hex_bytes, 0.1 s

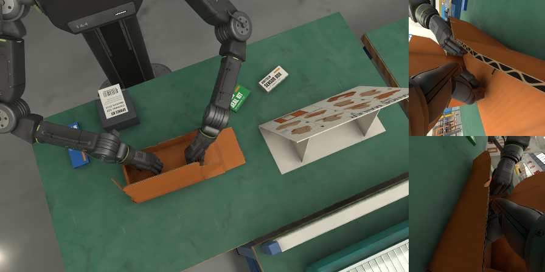R -185 1112 241, 4 96 -27, 100 -2 8, 41, tips 11 11 105, 16 64 105, 3 66 105, -10 66 102, -23 67 92. L -18 1111 254, 20 84 -50, 93 0 38, 0, tips 11 -28 104, 17 -38 104, 3 -42 103, -10 -42 102, -24 -42 92. Base. Camera 1927, 0 95 30, 100 0 0

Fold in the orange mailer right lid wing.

7FD80480480080080083480F8107F78008008008008008008008008008008008007C67FA7A07EE8137BAFDB800800800800800800800800800800800800800800800800800800
